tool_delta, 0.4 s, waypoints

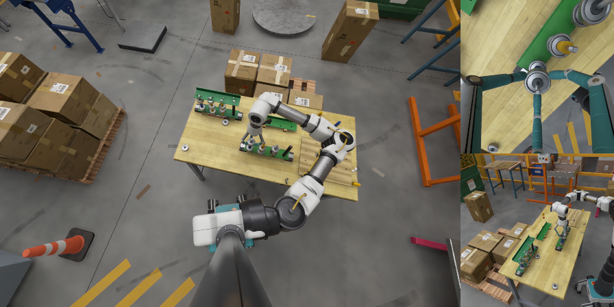R 120 894 421, 0 100 1, -9 1 -100, 42, tips 0 -27 199, 24 14 199, -23 14 199. Base. Camera 1048, 0 93 36, 100 0 0

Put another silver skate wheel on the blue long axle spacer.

R500501507500500500485t500503499i496497499m504497499 B500500500
